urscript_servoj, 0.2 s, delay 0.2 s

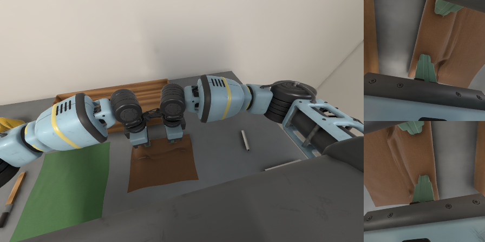R joints 95 24 -86 104 75 -86 -11, 440 -48 30, 0 8 -100, 100 -1 0, 0. L joints 93 23 -84 102 74 -89 -14, 447 47 29, 0 -7 -100, -100 1 0, 0. Torso joints 452. Base. Head -14 52. Camera 160 -19 500, 60 -15 -78, -25 -97 0
servoj([1.6517, 0.4199, -1.5012, 1.8086, 1.3160, -1.5056, -0.1855]) # right
rq_move(255) # right
servoj([1.6223, 0.4026, -1.4585, 1.7720, 1.2997, -1.5453, -0.2368]) # left
rq_move(255) # left
set_torso([0.452])
set_base([0.000, 0.000, 0.0000])
set_head([-0.2504, 0.9006])

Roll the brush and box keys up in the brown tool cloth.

servoj([1.6457, 0.4275, -1.5039, 1.8384, 1.3102, -1.5086, -0.1635]) # right
servoj([1.6163, 0.4107, -1.4606, 1.8043, 1.2960, -1.5492, -0.2137]) # left
rq_move(249) # left
set_base([0.000, 0.000, -0.0001])
